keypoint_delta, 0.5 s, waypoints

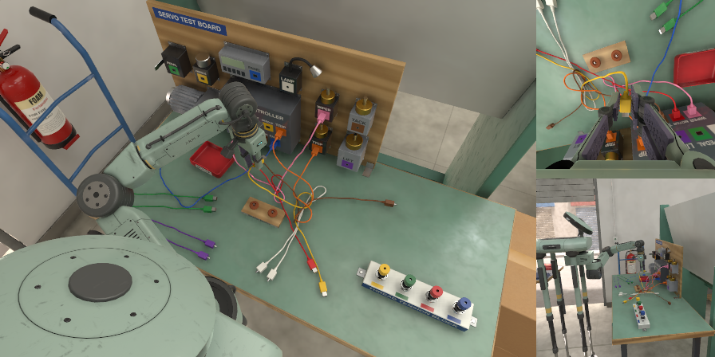R -89 829 625, 6 100 6, -72 1 69, 17. Base. Camera 1008, -5 83 56, 100 6 0

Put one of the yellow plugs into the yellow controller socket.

R503528603486501520504500487
